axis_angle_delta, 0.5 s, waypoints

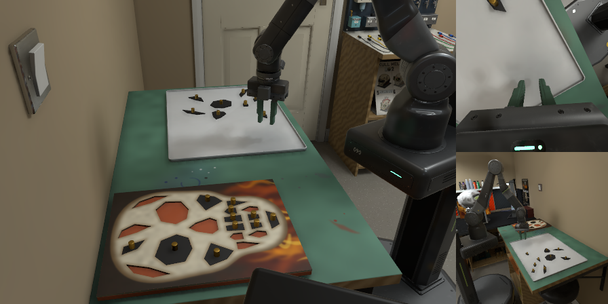R 310 -309 69, 0 1 -100, -62 79 1, 27. Base. Camera 911 547 571, -41 -75 -51, -88 48 0

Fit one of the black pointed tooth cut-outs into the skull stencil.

position: -8.0 -13.2 -2.4; rotation: -0.03 0.03 -1.00 10.0
base: 0.0 0.0 0.0
